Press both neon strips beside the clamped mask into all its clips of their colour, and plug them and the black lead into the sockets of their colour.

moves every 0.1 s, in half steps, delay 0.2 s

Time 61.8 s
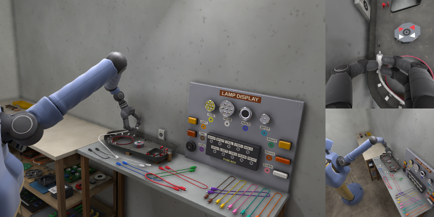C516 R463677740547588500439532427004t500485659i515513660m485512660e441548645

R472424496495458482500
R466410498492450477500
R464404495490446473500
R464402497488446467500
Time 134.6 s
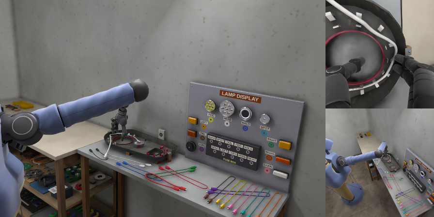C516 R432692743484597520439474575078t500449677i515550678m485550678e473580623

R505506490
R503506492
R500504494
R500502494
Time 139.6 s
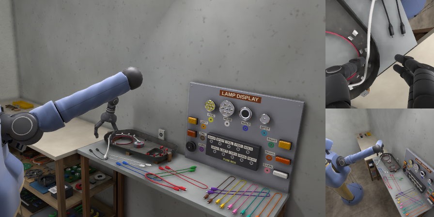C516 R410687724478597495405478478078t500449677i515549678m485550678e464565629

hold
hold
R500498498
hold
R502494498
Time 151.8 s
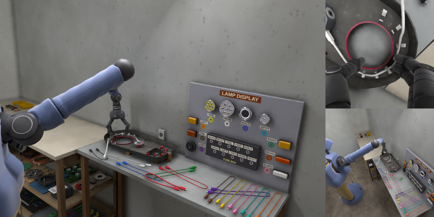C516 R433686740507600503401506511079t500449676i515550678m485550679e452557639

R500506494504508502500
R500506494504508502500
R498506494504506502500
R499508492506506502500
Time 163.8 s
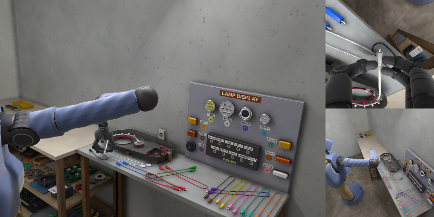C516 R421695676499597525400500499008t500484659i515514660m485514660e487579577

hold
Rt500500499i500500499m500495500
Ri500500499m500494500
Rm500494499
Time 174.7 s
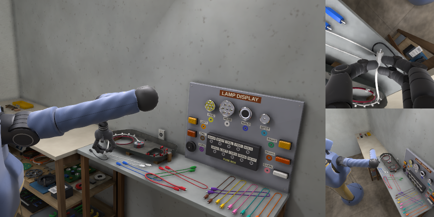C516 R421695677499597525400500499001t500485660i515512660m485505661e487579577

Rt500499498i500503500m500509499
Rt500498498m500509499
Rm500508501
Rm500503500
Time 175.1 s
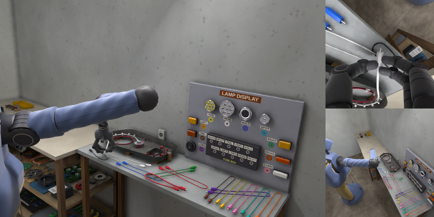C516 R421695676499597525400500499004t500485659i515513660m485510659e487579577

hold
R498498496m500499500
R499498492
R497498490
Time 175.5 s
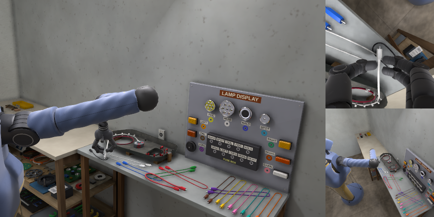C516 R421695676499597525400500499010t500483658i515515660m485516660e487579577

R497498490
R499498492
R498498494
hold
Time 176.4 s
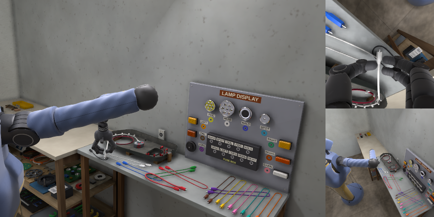C516 R421695674499597525400500499011t500483658i515516660m485516660e486577575

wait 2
Rt500500501
R498496500
hold
R498496498
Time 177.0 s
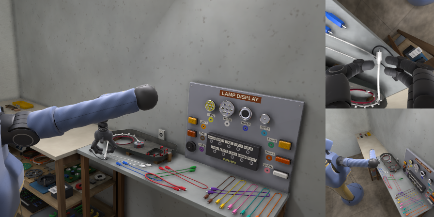C516 R421695674499597525400500499023t500476658i515522660m485522660e486577575

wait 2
R498500496508500499500
R500508494516500499500
R500516496518498501500
R500520500516498501500
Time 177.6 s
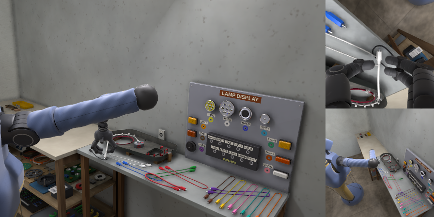C516 R421696674500596527400500499023t500476659i515522660m485522660e486576574

R500518502
R500512502504500500500
hold
R498498498
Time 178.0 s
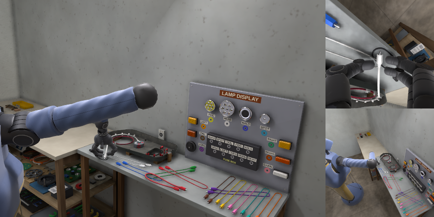C516 R421700675499593536400500498023t500476659i515522660m485522660e486574569

hold
hold
R498502500t500505500i500496500m500496500
R498506502i500495500m500495500
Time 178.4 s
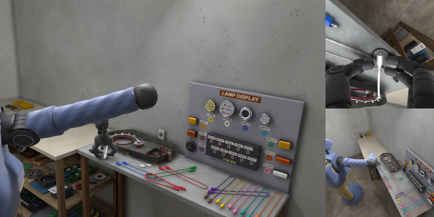C516 R421701675499593537400500498023t500476659i515522660m485522660e486574569

Rt500505500
Rt500504500i500495500m500495500
R498496498i500495500m500495500
Rt500503500i500495500m500495500
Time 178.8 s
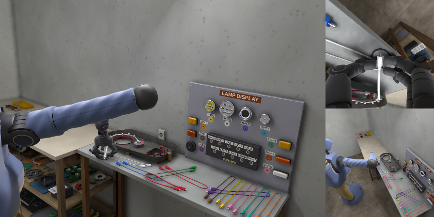C516 R421702676499593537400500498015t500481659i515518660m485518660e486575570

Rt500504499i500495500m500495500
Rt500499499i500501500m500495500
Rm500499500
Rt500501499i500498499
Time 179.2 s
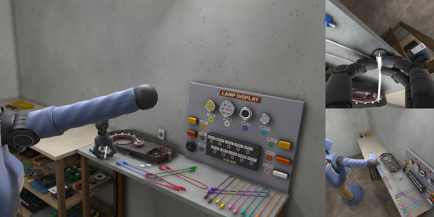C516 R421702676499593537400500498007t500484659i515514660m485513660e486575570

hold
hold
R498494498m500499499
R498490498t500502499
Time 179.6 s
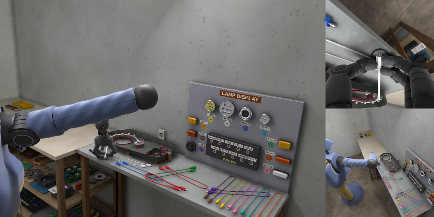C516 R421702676499593537400500498007t500483658i515514660m485512660e486575570

R498488498
R498488498
R498490498
hold
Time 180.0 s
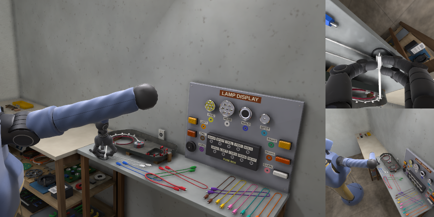C516 R421701676499593537400500498006t500484659i515513660m485512660e486575569

hold
hold
R498494498t500506497i500495498m500496498
R498490496t500507496m500495497
R498484494i500494497m500494497
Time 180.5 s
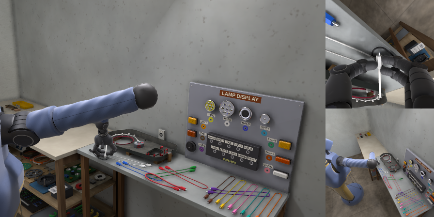C516 R421700675499593537400500498006t500484658i515513660m485512660e486574569

R499480492t500508496
R499482492i500493497m500493497e499500486
R496488494t500509495e499500492
Ri500492496m500493496e498498498
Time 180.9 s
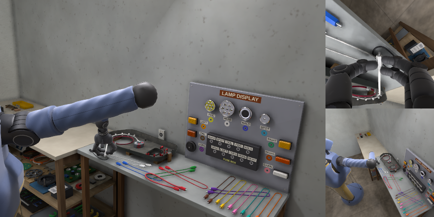C516 R421697675499593537400500498005t500484659i515513660m485512660e485572567

hold
R498496498t500510494m500492495
hold
hold
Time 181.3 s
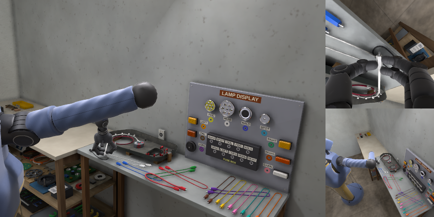C516 R421696674499593537400500498005t500484659i515513660m485512660e485572567

Rt500511493i500491495m500491495
R500496500498500500500t500512493i500490495m500490495
R506494500496498500500
R516490503492496499500t500513492i500489494m500489494
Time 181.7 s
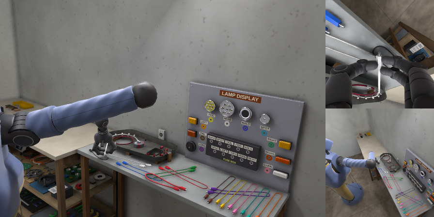C516 R421696674499593537400500498005t500484659i515513660m485512660e485572566

R525486508488494499500
R535484513486492497500t500514491i500488494
R541482515484488497500
R543480515482486497500t500515490i500488493m500488493
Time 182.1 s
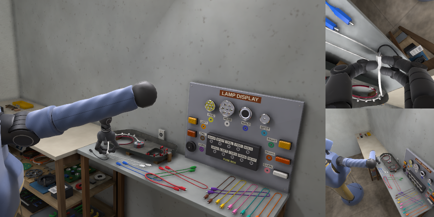C516 R426695675498595530400500494005t500484659i515512660m485512660e485572567

R545482515482486497500
R545482517482486497500
R545484521480484495500t500516489i500487492m500487492
R537488521480484493500
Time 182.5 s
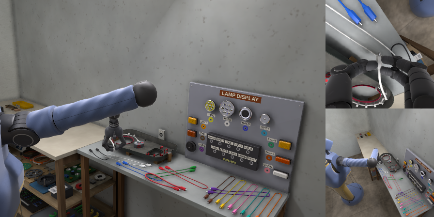C516 R436691679497599517401500484005t500484659i515512660m485511660e485572572

R525492516484486493500t500517489i500486492m500486492
R517492513486488493500e506552549
R515492511486490493500t500518488i500485492e506558551
R515494509486490493500e500540550
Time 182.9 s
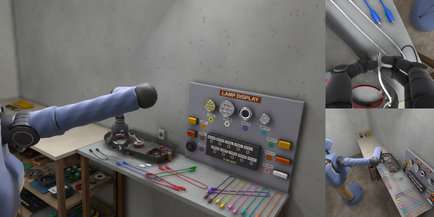C516 R444689683500600504404501473005t500485659i515512660m485511660e485577582

R513494509488490493500t500519487i500485491m500485491e493508544
R511496509490490495500e487484537
R511496511492490495500e485478535
R511496511492490493500e485478535
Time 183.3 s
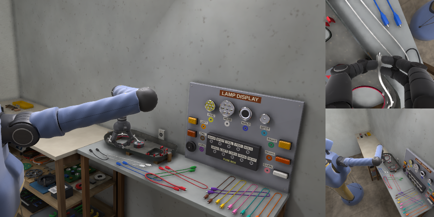C516 R447689685503600494406501465005t500485659i515512661m485512660e485583591

R511496511492490493500e483478537
R513498511492488495500e479468537
R517500517494484494500e469448542
R516500521495480492500e458436549
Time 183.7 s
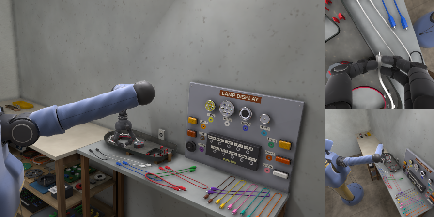C516 R450689688508599488410502457005t500485659i515512661m485512660e482577599

R513498517497482492500e461446543
R507498511498488494500e472464530
R504498504500494498500
hold
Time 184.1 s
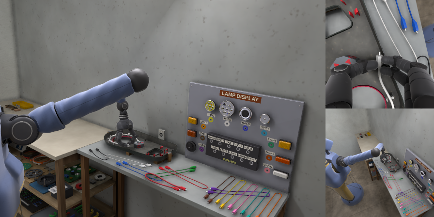C516 R454689692515598485416505446005t500485659i515512661m485512660e473564609

hold
hold
hold
hold
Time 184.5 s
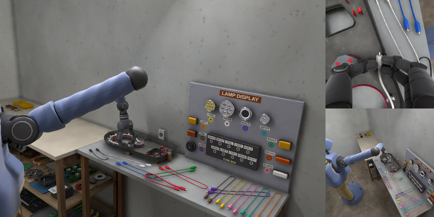C516 R455689693515598486417505445005t500485659i515512661m485512660e472562610

R498496496
hold
R500496496
hold
R498496498
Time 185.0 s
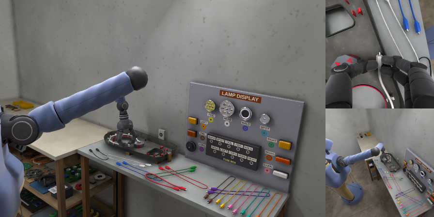C516 R454689692515598486417505445005t500485659i515512661m485512660e472562610

hold
R498498498500498500500e495498508
R500500500500496502500e491490509
R502502500500492504500e487482509
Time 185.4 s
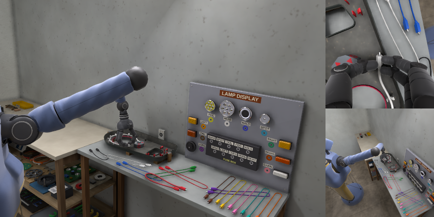C516 R455689692515598486417505445005t500485659i515512661m485512660e472562610

R506506502499488508500e485476509
R508508507502482506500e487482507
R509506511506476502500e498496498
R507504513508470501500
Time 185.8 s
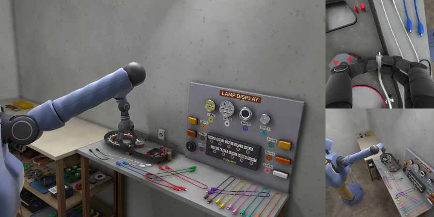C516 R456691693513598486421501438005t500485659i515512661m485512660e469557611

R503500514510464499500
R499500516508462499500
R495504516502460500500
R493504512500466502500
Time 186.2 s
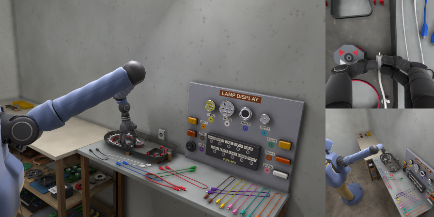C516 R457692697515599495438505421005t500485659i515513661m485512660e469555609

R493502508500476504500
R496498502500486502500
hold
hold
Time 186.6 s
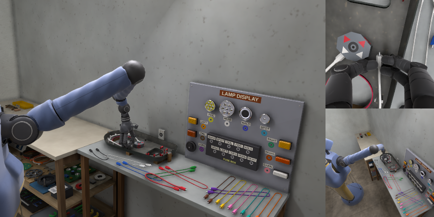C516 R456694700514599497457504410005t500485659i515512661m485512660e468554609

hold
hold
R500494496496502496500
R502492494493502491500
R505490492489504483500
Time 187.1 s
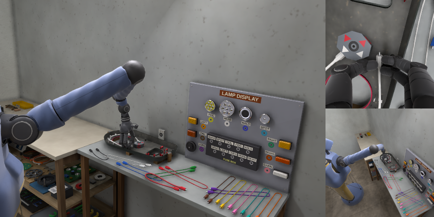C516 R456694700514599498458504409005t500485659i515512661m485512660e468554609

R505488488484508475500
R505484490482504467500
R503484490483500461500
R501486492487492459500
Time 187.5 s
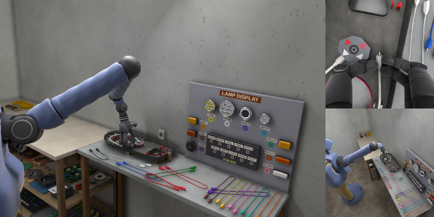C516 R458692698526596489455501411005t500485659i515512661m485512660e460549620

R498488494489486461500
R496490496492488469500
R496492496493490479500
R500496496497494490500
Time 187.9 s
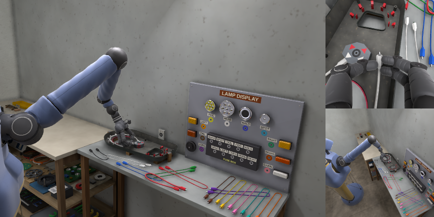C516 R459689697553583481461504408005t500485659i515512661m485512660e440541640

hold
hold
hold
R496496500498498498500
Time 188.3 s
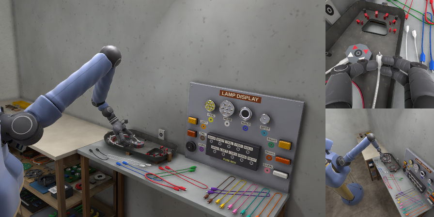C516 R459689697561577482466505406005t500485659i515512661m485512660e434540646

R494496502498496496500
R490496503498494494500
R488494505499490492500
R487494507498490494500
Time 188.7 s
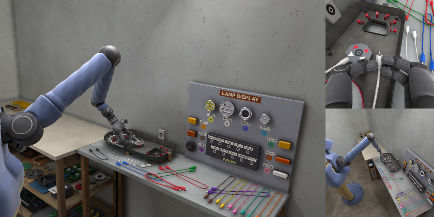C516 R459689697563576482467505406005t500485659i515512661m485512660e432540648

R487496507498492496500
R492496505498494496500
R494496504500494498500
hold
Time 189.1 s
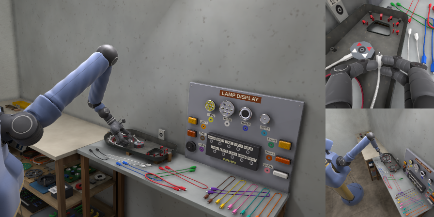C516 R457688699567573485474505404005t500485659i515512661m485512660e427540651

hold
hold
R500496494508498501500
R505494490518492501500
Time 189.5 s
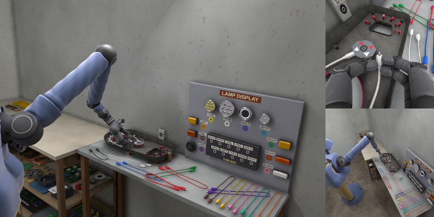C516 R456688700568572487476505403005t500485659i515512661m485512660e427540652

R511492489530484502500t500519486m500486492
R511490491540480503500
R502492494538478501500
R494494500528478496500
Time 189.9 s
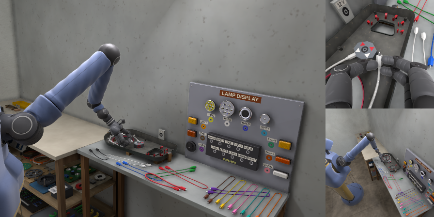C516 R458688699568574500482517403005t500485659i515512661m485512660e434537643

R487496507517480493500
R483496513508482495500
R485498511504486498500
R489498507502488502500
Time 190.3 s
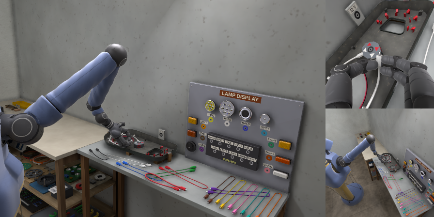C516 R457687700566570527498538407005t500485659i515513661m485512660e443537633

R492496505502492502500
R494496504502494502500
hold
hold
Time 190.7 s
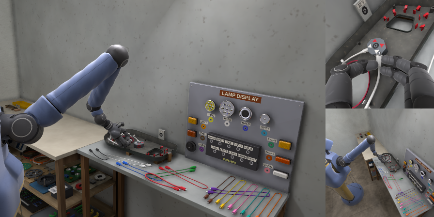C516 R455687703564569534506539408005t500485659i515513661m485512660e445538630

hold
hold
R498498498498502506500
R500500500493502514500e528508468
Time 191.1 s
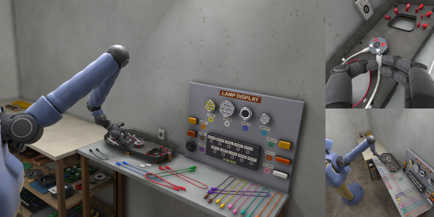C516 R455687703563569535507540408005t500485659i515513661m485512660e446538629

R500502500486504525500
R500504502479508537500
R499506508473508546500
R499510512470504552500
